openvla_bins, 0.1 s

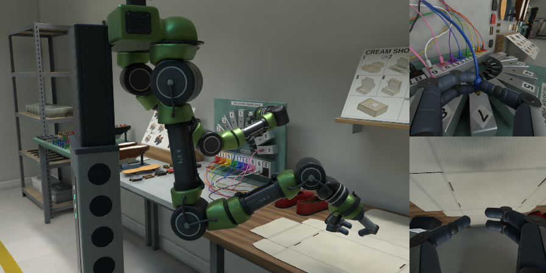R 415 266 1039, 42 73 54, -70 -12 71, 23, tips 0 -20 130, 12 20 130, -12 20 130. L 218 -27 1824, -35 54 76, -36 -83 42, 4, tips 0 10 125, 12 -11 130, -12 -11 130. Base. Camera 564, -1 -99 -17

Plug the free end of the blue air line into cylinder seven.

128 128 128 128 128 128 46 128 128 128 128 128 128 128 128 128 128 128 129 128 128 128 0 128 128 128 128 128 128 128 128 128 128 128 128
